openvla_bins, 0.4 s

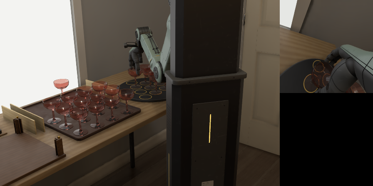R -26 -139 2078, 3 93 36, -26 -34 90, 90, tips 19 1 149, 31 111 150, 8 111 150, -13 48 79. Camera 1509, -3 -94 -35

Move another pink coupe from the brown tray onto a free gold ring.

118 96 113 126 128 127 208 128 126 128 128 130 128 128 130 128 128 128 128
